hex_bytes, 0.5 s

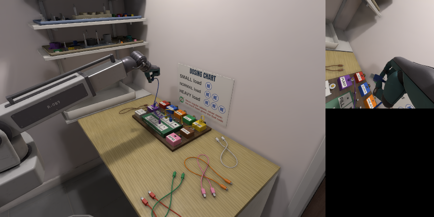R -71 397 1051, 16 97 19, 35 -23 91, 0, tips 18 37 104, 19 61 104, 7 32 70, -7 29 64, -17 31 56. Base. Camera 693, -1 49 87, 100 3 0

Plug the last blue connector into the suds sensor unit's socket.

6E39BEA9B75D5B4492FFF800800800800800800800800800800800800800800800800800800
